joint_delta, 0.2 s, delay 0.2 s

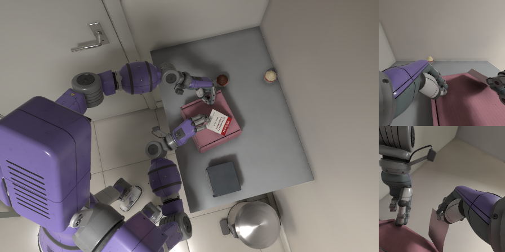R joints 32 13 -58 93 -86 -80 90, 506 -81 174, 84 -39 -37, 35 -12 93, 0, tips 15 43 124, 23 53 125, 6 50 125, -10 43 57. L joints 76 20 -75 58 97 -32 3, 595 -36 110, -17 -55 -82, -91 40 -8, 0, tips 16 -42 124, 24 -51 125, 6 -49 124, -10 -41 60. Torso joints 499. Base. Camera 230 -224 1250, 20 16 -97, 63 -78 0

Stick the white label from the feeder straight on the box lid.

R502501504517505503483500t498504499i499498499m500497498r500500500 L498498499496500499497500t500498499i500502499m500499501r500500500 B500500500
